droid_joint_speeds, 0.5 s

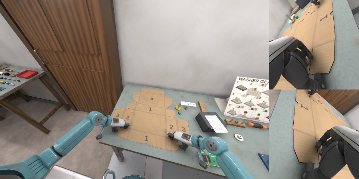R joints 5 32 -21 103 56 -58 -43, 384 -181 -2, 4 5 -100, 50 86 7, 26, tips 17 18 107, 16 75 108, 6 44 74. L joints 5 30 -21 103 54 -59 -43, 385 173 -2, 4 -6 -100, -50 87 -7, 26, tips 15 -18 106, 17 -74 107, 6 -44 74. Torso joints 369. Base. Head 13 42. Camera 129 19 632, 72 17 -67, 23 -97 0

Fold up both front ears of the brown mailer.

[0.02, -0.03, 0.04, 0.28, -0.15, -0.20, 0.31, 0.73, -0.001, 0.001, -0.002, 0.000, 0.000, 0.000, 0.000, 0.000, 0.000, 0.03, -0.03, 0.03, 0.27, -0.15, -0.23, 0.30, 0.72, 0.003, 0.002, 0.000, 0.002, -0.001, 0.000, 0.000, 0.000, 0.000, 0.001, 0.000, 0.000, 0.000, 0.00, 0.00]
